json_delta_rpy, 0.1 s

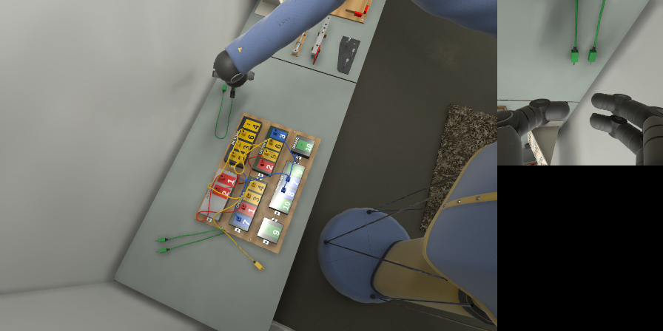R 992 -86 993, 47 -41 -78, 82 54 21, 27, tips 0 -26 158, 15 24 160, -15 24 160. Base. Camera 444 428 2005, 23 -22 -95, -79 -61 -5

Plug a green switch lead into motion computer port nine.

{"arm": {"position": {"x": 2.6, "y": 0.9, "z": -17.6}, "grip": 0.15}}
